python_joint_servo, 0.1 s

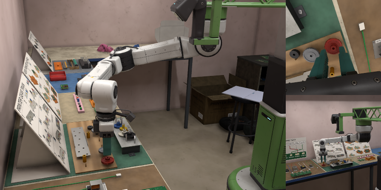R joints 13 78 -93 82 -102 85 -108, 776 273 66, 0 0 -100, 2 100 0, 27. Torso joints 457. Base. Camera 806 1259 626, -15 -93 -34, -99 15 2
arm.servo_j([0.226, 1.355, -1.626, 1.435, -1.778, 1.489, -1.892])
arm.gripper.move(0.027)
torso.move(0.457)
base.move(0.000, 0.000, 0.000)

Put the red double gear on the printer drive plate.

arm.servo_j([0.225, 1.344, -1.635, 1.428, -1.788, 1.476, -1.896])
